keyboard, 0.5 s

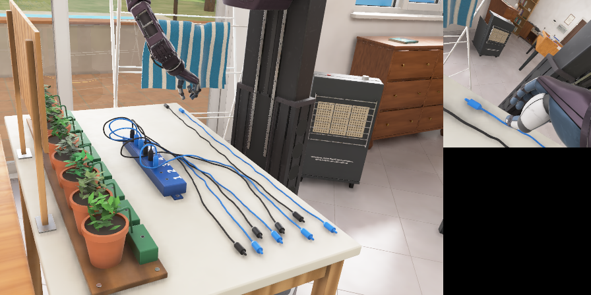R -79 451 1454, 1 99 13, 91 -6 42, 18, tips 13 24 104, 20 55 105, 5 55 105, -9 34 55, -18 33 49. Base. Camera 536, 4 40 92, 100 -9 0

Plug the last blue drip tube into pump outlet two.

> a7 f29 w29 q3
